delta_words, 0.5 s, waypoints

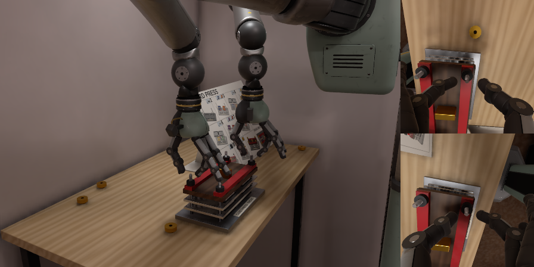R 140 314 940, 1 100 1, 97 -1 -25, 27, tips 0 -24 145, 23 86 141, 0 21 147, -23 86 141. L -31 314 805, 0 100 -3, -87 1 49, 30, tips 0 25 145, 23 -90 139, 0 -23 147, -23 -89 140. Base. Camera 1250, 0 27 96, 100 2 0

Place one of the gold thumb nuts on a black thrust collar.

R left 11 up 59 away 82 tipleft 1 open 4t500499500i500516489m500502500r500516489 L left 92 up 12 away 10 tipaway 2 ccw 15 tipleft 1 open 10t500505500i500488491m500494500r500487489 B500500500
